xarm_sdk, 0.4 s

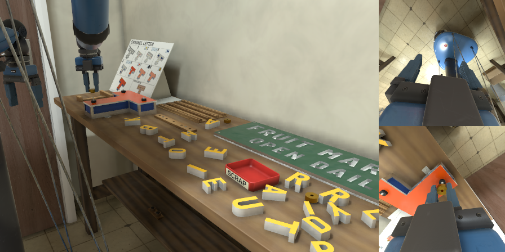R 494 183 106, 0 0 -100, -50 87 0, 24. L 230 232 106, 0 -1 -100, 10 -99 1, 92. Base. Camera -476 -667 360, 87 39 -32, 41 -91 -1
right.set_servo_cartesian([494.3, 183.4, 106.1, -179.8, 0.1, -150.1])
right.set_gripper_position(216)
left.set_servo_cartesian([229.7, 231.5, 106.0, 179.7, -0.1, 5.8])
left.set_gripper_position(835)
base.move(0.0, 0.0, 0.0)

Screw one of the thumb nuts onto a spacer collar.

right.set_servo_cartesian([498.3, 185.5, 87.3, -179.8, 0.0, -150.1])
right.set_gripper_position(4)
left.set_servo_cartesian([229.6, 231.5, 106.0, 179.7, -0.1, 5.8])
base.move(0.1, 0.1, 0.0)
